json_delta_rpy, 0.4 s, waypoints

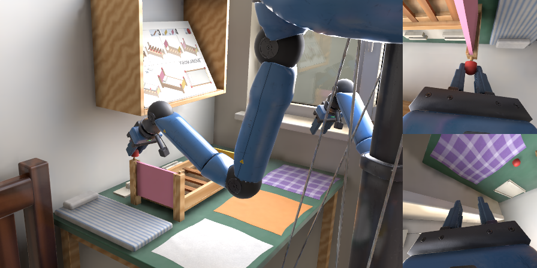R 483 -273 953, 57 -8 -82, 13 99 0, 38. L 543 442 937, 68 18 -71, -26 97 0, 25. Base. Camera -739 779 1399, 87 -39 -29, -41 -91 2

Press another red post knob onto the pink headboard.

{"right": {"position": {"x": 0.0, "y": -0.2, "z": -0.1}}, "left": {"position": {"x": 4.3, "y": 1.4, "z": -3.3}, "grip": 0.00}, "base": {"forward": -0.1, "left": 0.0, "turn_left": 0.0}}
